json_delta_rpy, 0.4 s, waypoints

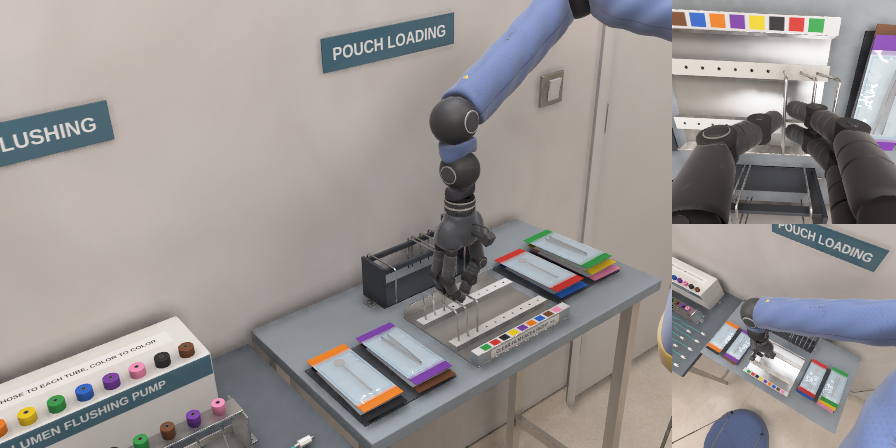R 609 -155 101, -1 -2 -100, 32 95 -2, 3, tips 0 -13 177, 15 12 179, -15 13 178. Base. Camera 21 936 859, 57 -69 -44, -79 -61 -6

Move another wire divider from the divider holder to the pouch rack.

{"arm": {"grip": 0.06, "thumb": {"thumb_x": 0.0, "thumb_y": -2.2, "thumb_z": -0.1}, "index": {"index_x": 0.0, "index_y": 3.9, "index_z": -0.3}, "middle": {"middle_x": 0.0, "middle_y": 5.0, "middle_z": -0.4}}, "base": {"forward": -0.1, "left": 0.0, "turn_left": 0.0}}
